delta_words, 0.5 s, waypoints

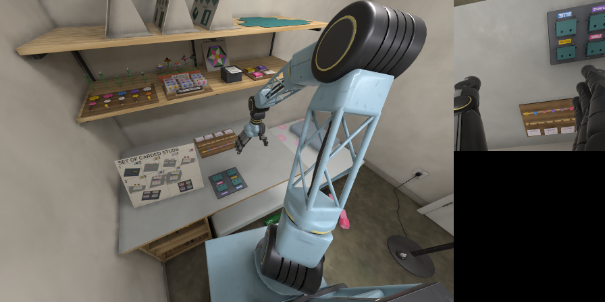R 153 644 660, 0 100 0, -98 0 -22, 152, tips 0 -92 176, 30 90 178, 0 90 178, -30 90 178. Base. Camera 1658, 0 72 69, 100 0 0

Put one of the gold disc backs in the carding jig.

R right 0 B512500495
